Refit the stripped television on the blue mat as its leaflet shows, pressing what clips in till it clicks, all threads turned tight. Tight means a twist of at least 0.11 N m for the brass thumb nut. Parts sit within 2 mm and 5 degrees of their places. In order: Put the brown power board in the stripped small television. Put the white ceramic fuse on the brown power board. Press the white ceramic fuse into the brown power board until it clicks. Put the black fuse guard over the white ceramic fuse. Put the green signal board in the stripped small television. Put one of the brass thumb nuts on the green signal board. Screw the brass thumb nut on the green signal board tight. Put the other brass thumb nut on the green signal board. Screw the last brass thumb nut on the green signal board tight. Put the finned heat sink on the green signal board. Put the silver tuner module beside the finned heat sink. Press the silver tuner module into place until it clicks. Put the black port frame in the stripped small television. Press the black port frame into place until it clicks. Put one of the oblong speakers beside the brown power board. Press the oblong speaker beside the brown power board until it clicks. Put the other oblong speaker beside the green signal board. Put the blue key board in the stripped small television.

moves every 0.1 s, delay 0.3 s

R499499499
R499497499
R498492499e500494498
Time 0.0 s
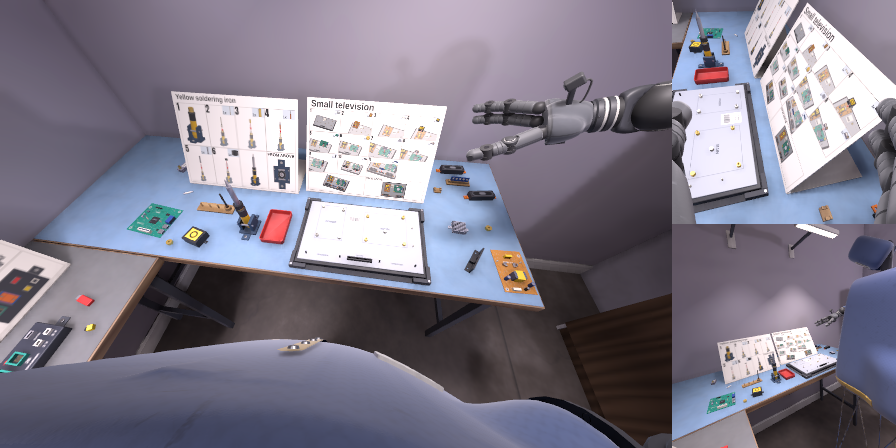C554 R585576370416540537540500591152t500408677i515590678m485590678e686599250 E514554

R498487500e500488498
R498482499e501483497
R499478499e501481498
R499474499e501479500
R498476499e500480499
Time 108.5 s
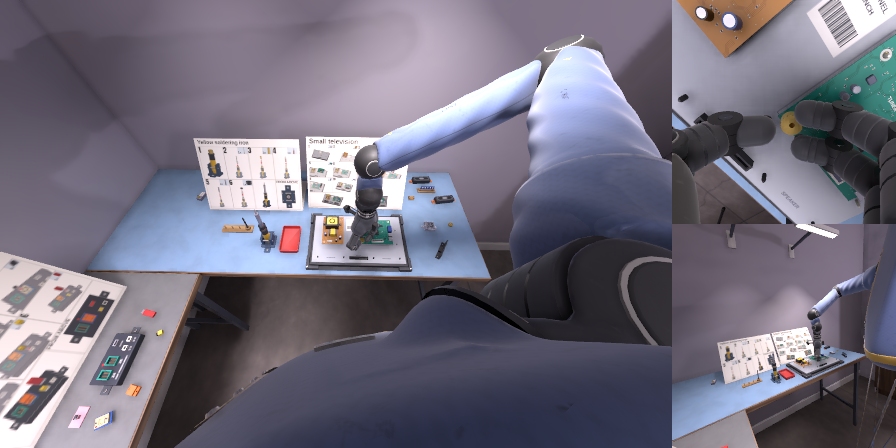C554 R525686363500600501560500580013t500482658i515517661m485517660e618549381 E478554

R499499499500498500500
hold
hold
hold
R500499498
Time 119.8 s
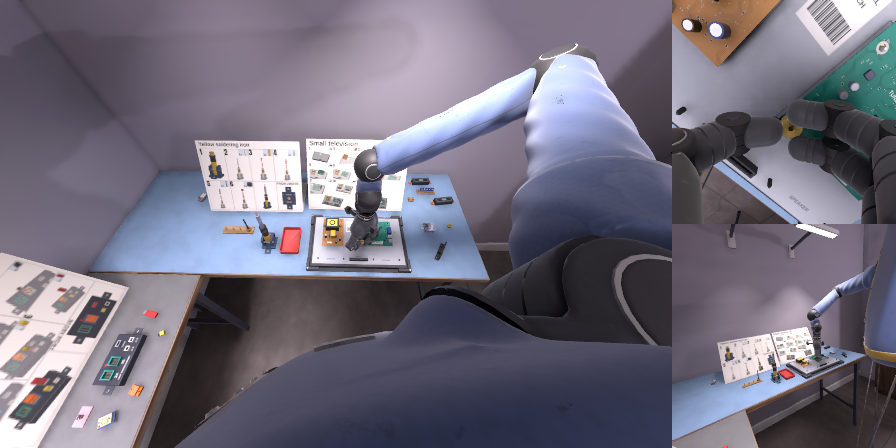C554 R525689363500600500579500561003t500488658i515511660m485515660e618553380 E478554

R500499499501547500500
R500499499500547499500
R500500499500547499500e503506498
R500500499501547500500
R500500499501547500500e505503497
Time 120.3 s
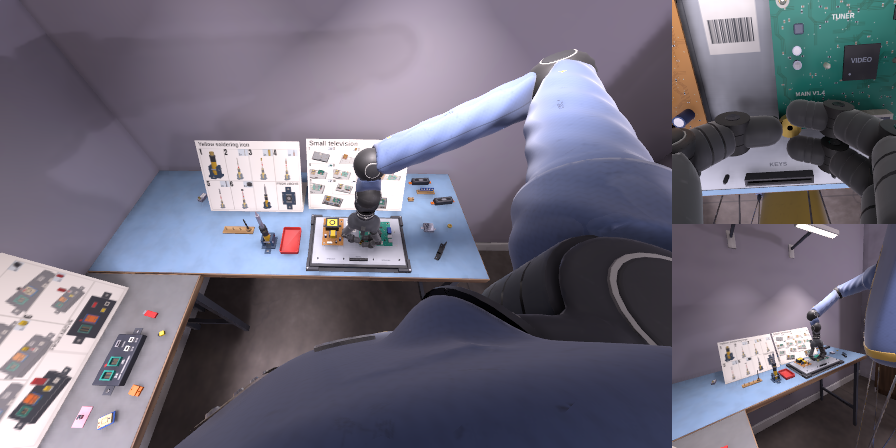C554 R524689364500600500597500475003t500487658i515511660m485513660e619555380 E478554

R500500499500548500500
R500500499500548499500
R501500498500547499500
R501500498500547500500e506505495
R501500498501547500500
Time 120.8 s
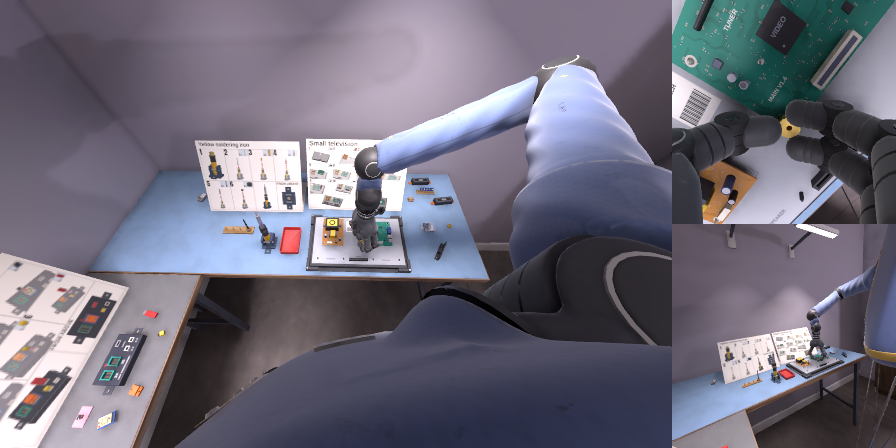C554 R525689365500600500540500408003t500487658i515510660m485513659e621557379 E478554

R501500498501547499500t500504499i500499500e505503498
R501499497500547499500
R501499497500547500500
R501500497500547500500e505503496
R500500496500547500500
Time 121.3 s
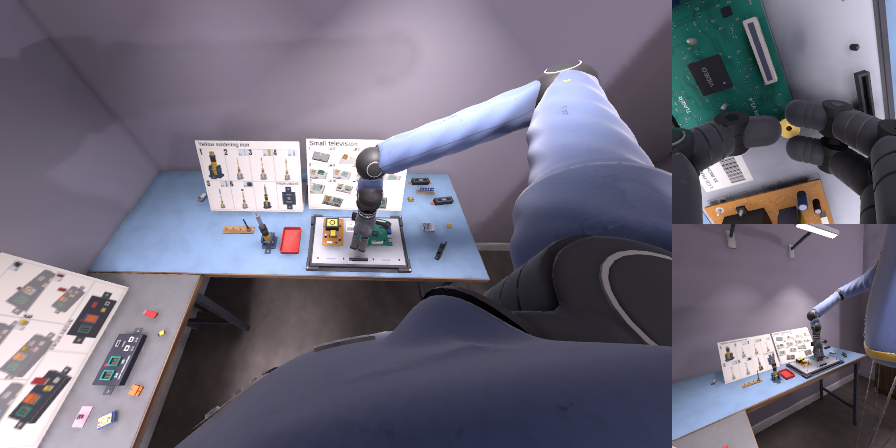C554 R526689365500600500453500412003t500487658i515510660m485513659e623559378 E478554

R500500496500547499500
R500500496500547499500
R499500496500547500500e504505496
R499500496500547500500e504502497
R499500496500547499500e504504498
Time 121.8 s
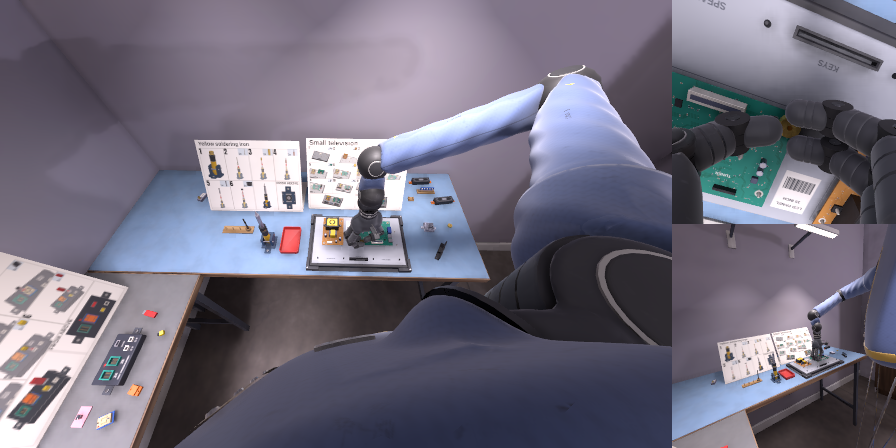C554 R527689364500600499401500483002t500487659i515510660m485513660e625561376 E478554

R499500496501546499500e504506498
R498500496501545500500e502503498
R498500497500545500500
R498500497500545500500
R498500497500538500500
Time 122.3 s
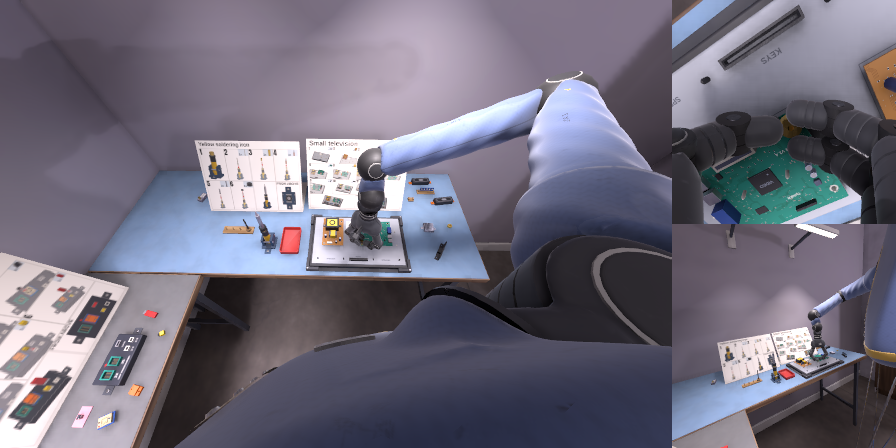C554 R527689363500600500425500566002t500488659i515511660m485514660e625563376 E478554

R499500498500520500500
R499500498
hold
hold
R500497498500497500500t500501499m500498499
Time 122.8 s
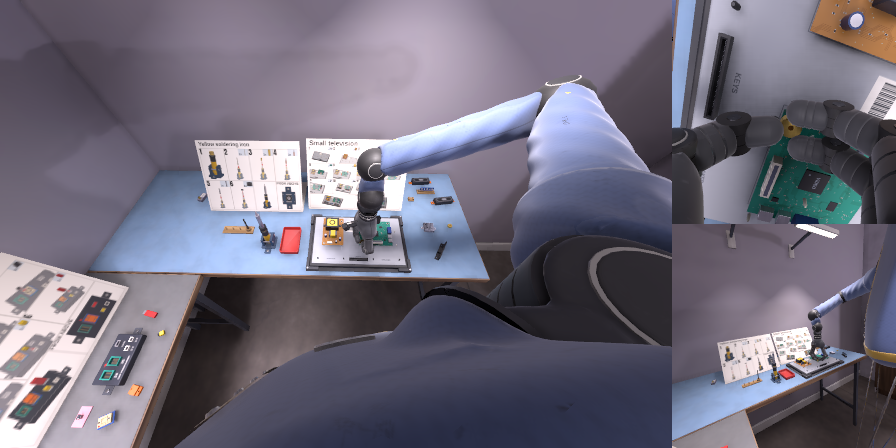C554 R526689362499600500477500597002t500488658i515511660m485514660e626565375 E478554

R500495498500492500500t500501500i500499500m500499500e500495499
R500496499500477500500t500498500i500501500m500501500
R500497500500461500500t500496501i500503500m500503500
R501498500500454500500t500495500i500505500m500505500e502496499
R500498500500453500500t500496500m500505500
R499498501500453500500i500503500m500505500
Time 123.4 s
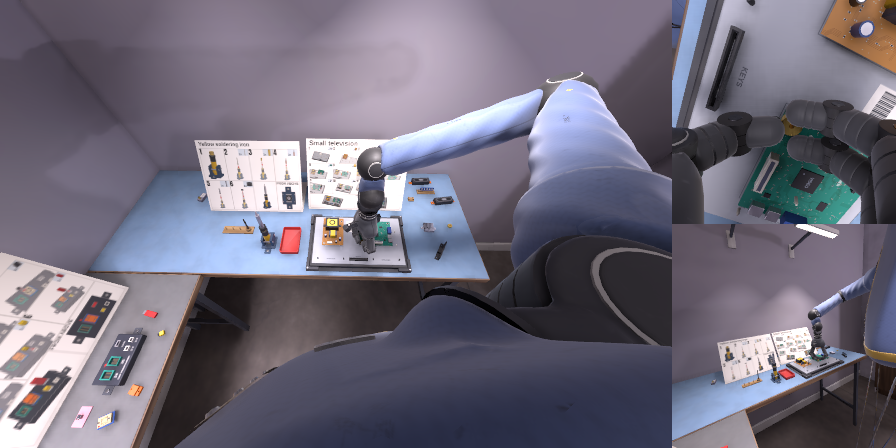C554 R526688362499600500460500592002t500488658i515511661m485514660e625563376 E478554

R499499501500453500500t500498500i500502500e502496500
R500499501500453500500i500502500m500501500
R500498501500454500500m500498500
R499499500500454501500e502499498
R499499501500454501500
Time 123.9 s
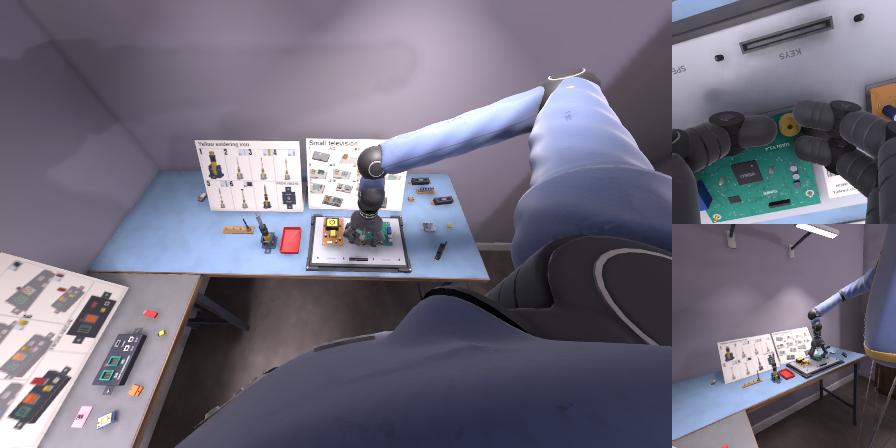C554 R527688363500600499403500526013t500483658i515516661m485519660e625561376 E478554

R499499501500453500500e501495501
R498499500500454500500
R497498500500454500500
R498498500500454500500e498497501
R498499500500454500500
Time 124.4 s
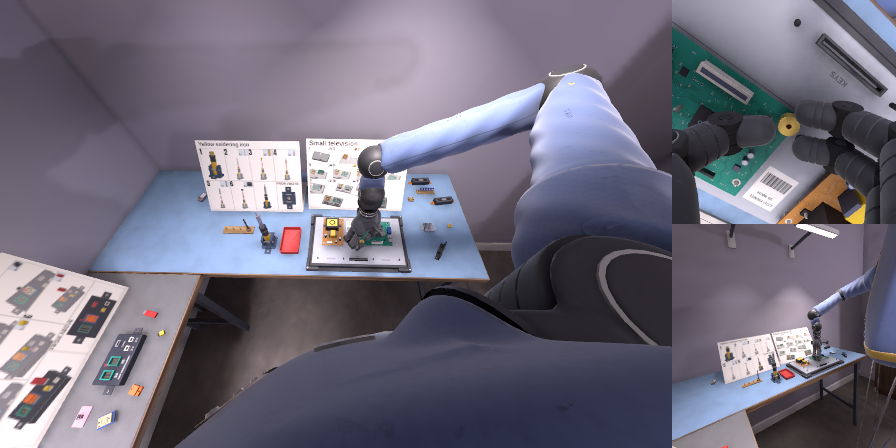C554 R527688364500600499420499440013t500482658i515517661m485518660e624560377 E478554

R497499499500454500500e499496502
R497499498500454501500
R498498499500453501500
R499499498500454500500e499496501
R498499498500454500500
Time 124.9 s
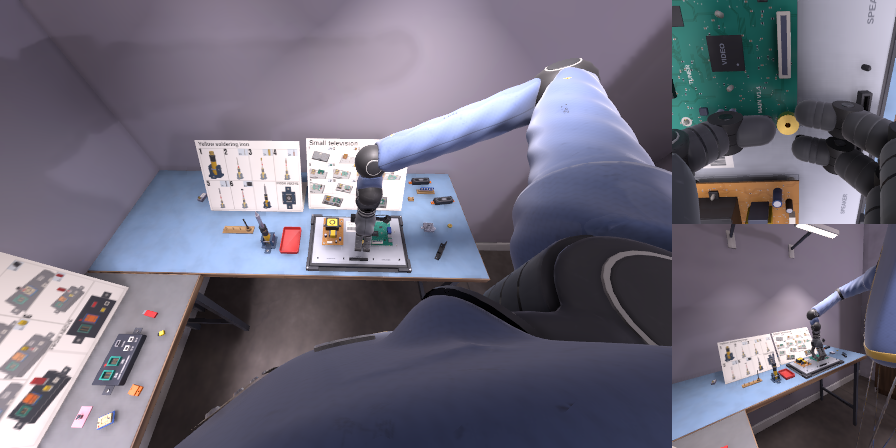C554 R526688365501600499497499400013t500482658i515517661m485517660e622558378 E478554

R497498498500453500500
R498498497500454500500e500497501
R499498497500454501500
R499499497500454501500e503496499
R499499497500454500500
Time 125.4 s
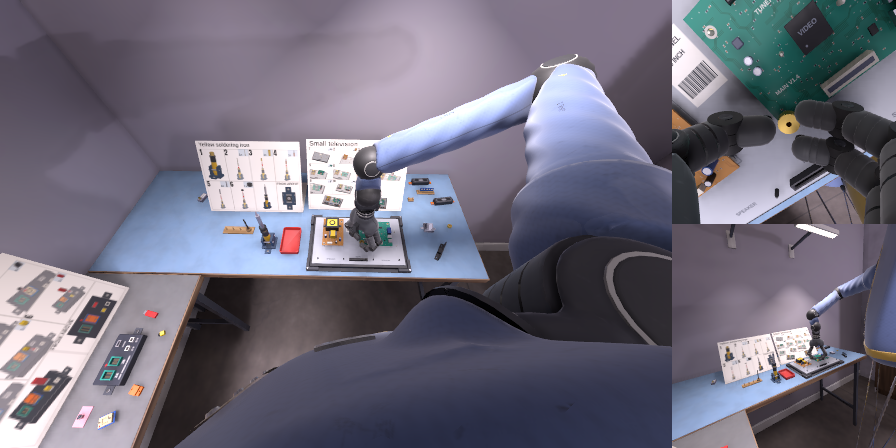C554 R525689364501600500577499436013t500482658i515517661m485517660e620557379 E478554

R499498497500454500500
R500498496500453500500e504498499
R501499496500453500500e503497499
R500499497500454500500
R501500497500454501500i500499499
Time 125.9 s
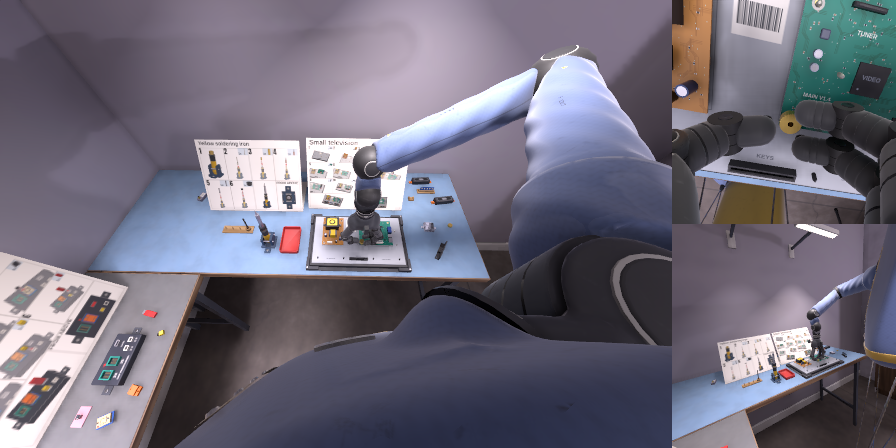C554 R524687363500600500598500520013t500482658i515517661m485517660e619553380 E478554

R501501498499455501500e505496498
R501502498500456500500
R500502498500469500500
R500500499500488500500
hold
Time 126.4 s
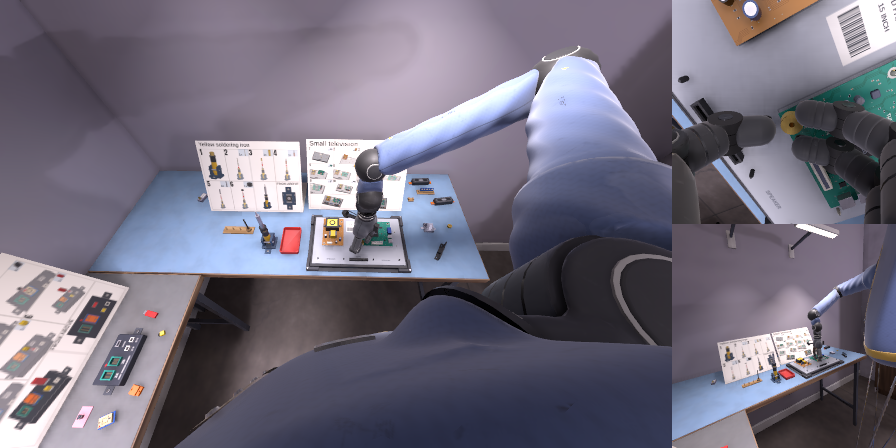C554 R525688362499600500545500589013t500482658i515517660m485517660e619552380 E478554

hold
Rt500505500i500495500m500495500
hold
Ri500495500m500501500
Rt500503500i500501500m500502500
Rt500498500i500499500m500499500
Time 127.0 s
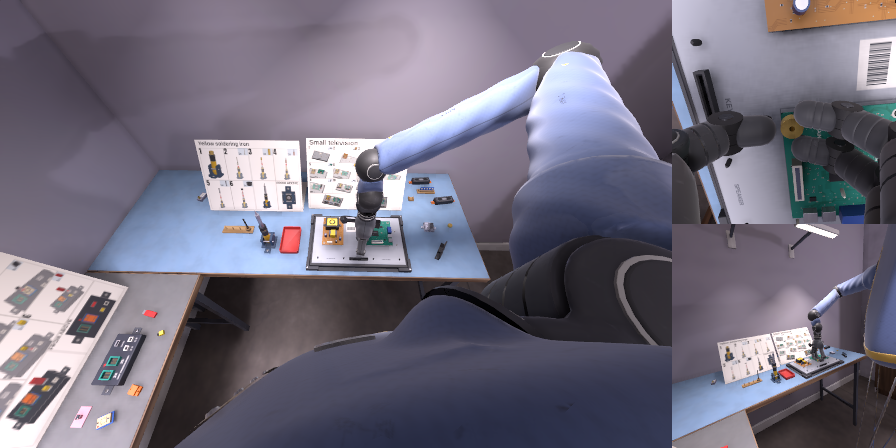C554 R525689362499600500519500598011t500483658i515516660m485517660e619552380 E478554

Rt500500499i500498499m500496499
Rt500502498i500495498
R500499498m500496498
Rt500503498m500496498
Rt500501500i500498499m500498499
R499499498500503500500i500497499
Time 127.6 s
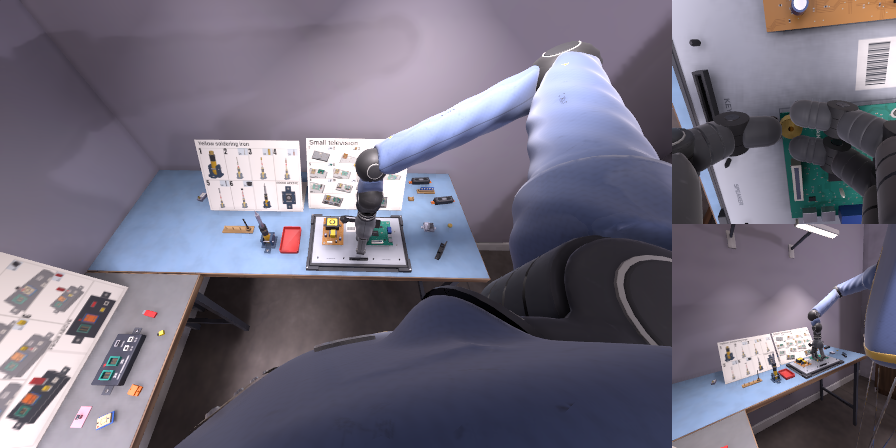C554 R525689362499600500519500598004t500487657i515513660m485515660e619552380 E478554

R499499498500514500500m500497499
R498499498500526500500
R498499499500537499500e500501501
R498499499500544499500
R498499499501547500500
R499499499501547500500e505506497
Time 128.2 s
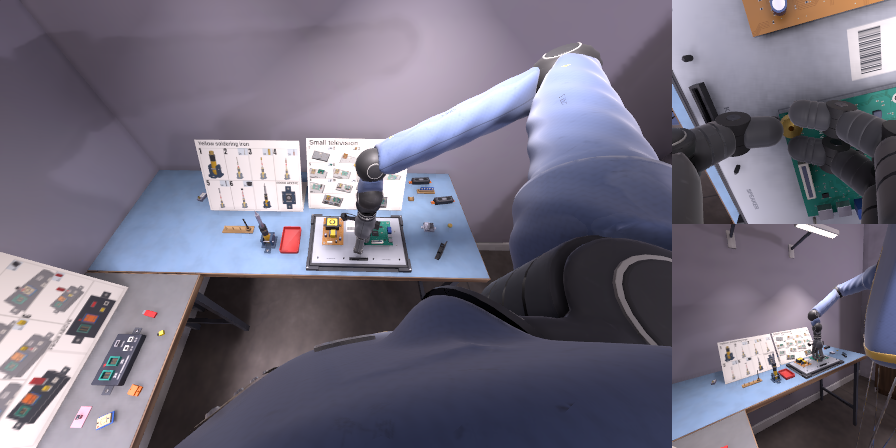C554 R525689362499600500539500592003t500488657i515513660m485514660e619553380 E478554

R499499499500547500500
R499500499500547500500e504503498
R499500499500547499500t500501499
R499499499500547499500
R500499499501547500500i500498499
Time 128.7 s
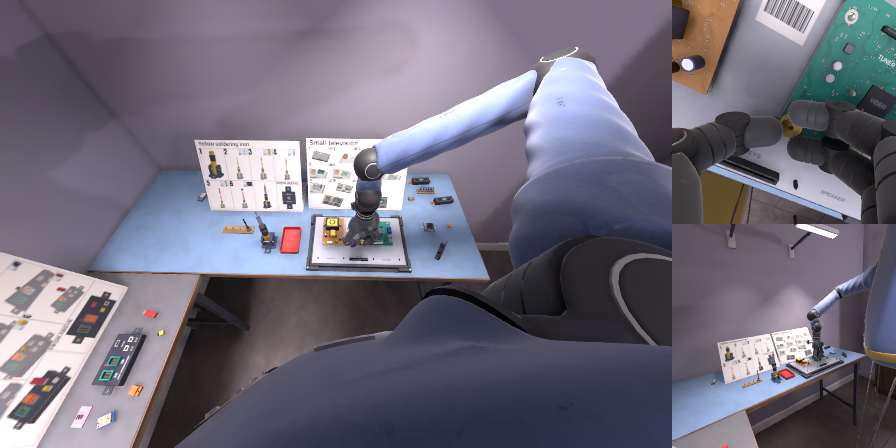C554 R524689363500600500596500529003t500488658i515512660m485514659e619554380 E478554

R500500499501547500500e504504497
R500499499500547499500
R500499499500547499500
R501499499500548500500e506505495
R501499499501547500500
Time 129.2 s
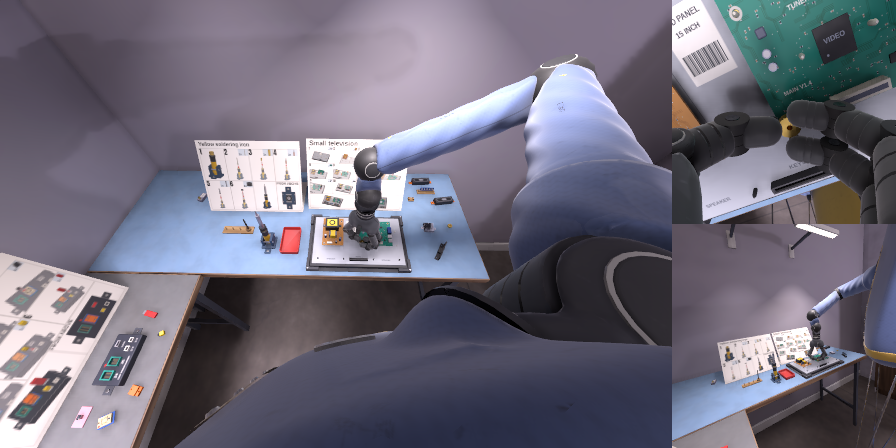C554 R525689364500600500582500442003t500487657i515511659m485513659e620556379 E478554

R501499498501547499500
R501499498500547499500e506504497
R501500498500547500500
R501500498500547500500e507505495
R501499497500548500500
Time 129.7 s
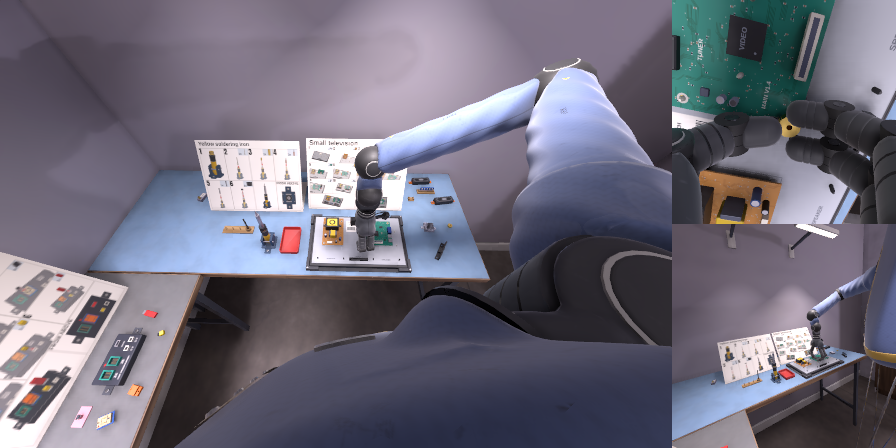C554 R525689365500600500505500400003t500487658i515511659m485512659e622559378 E478554

R501499497501547499500e505502498
R501500497500547499500
R500500496500547500500
R500500496500546500500e506503496
R500500496500547499500
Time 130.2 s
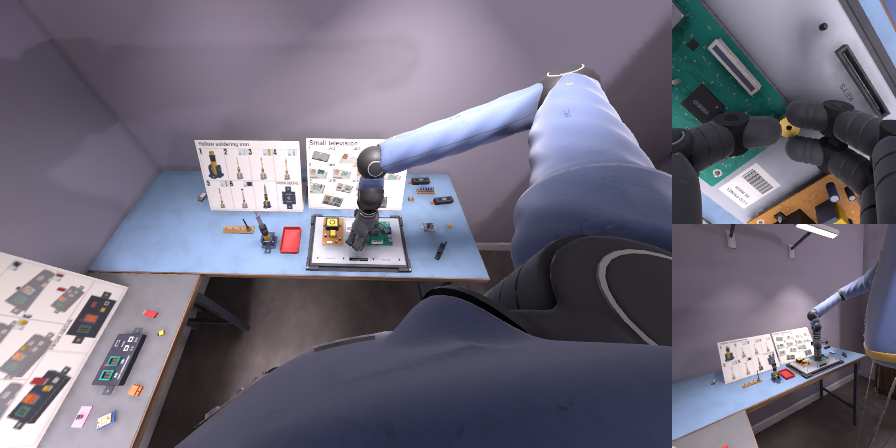C554 R526689364500600500424500435003t500487657i515511659m485512659e624560377 E478554

R500500496500547499500
R499500496501546500500
R499500496501546500500e504504497
R499500496500546500500e502502498
R498500496500545499500e500503500
